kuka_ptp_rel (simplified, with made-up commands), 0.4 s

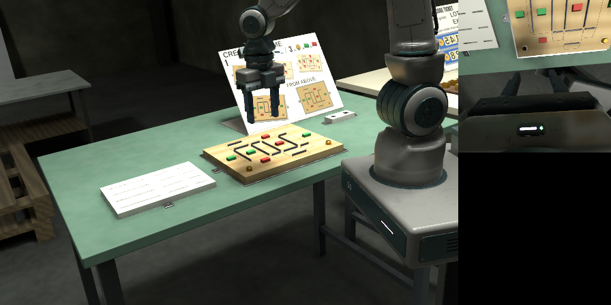R joints -6 1 -38 128 0 51 38, 349 -175 176, 0 0 -100, -94 -35 0, 60. Torso joints 519. Base. Camera 554 857 517, -10 -92 -38, -98 15 -10

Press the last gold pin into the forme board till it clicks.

END
